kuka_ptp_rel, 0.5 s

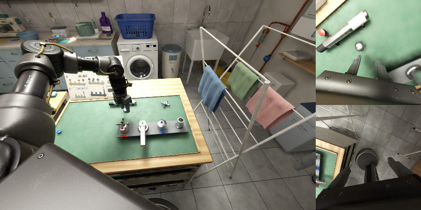R joints 159 38 -144 143 -50 29 -155, 341 -300 325, 0 0 -100, -42 -91 0, 110. L joints 98 52 -120 94 -66 3 -64, 507 436 78, -1 0 -100, -25 -97 0, 42. Torso joints 813. Base. Camera 124 34 650, 63 29 -72, 42 -91 0

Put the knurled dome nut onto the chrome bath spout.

R: PTP_REL {A1 -0.08, A2 -0.04, A3 -0.01, A4 -0.11, A5 0.00, A6 0.01, A7 -0.07}
L: PTP_REL {A1 -0.51, A2 -0.30, A3 -0.12, A4 -1.05, A5 0.46, A6 0.14, A7 -0.64}
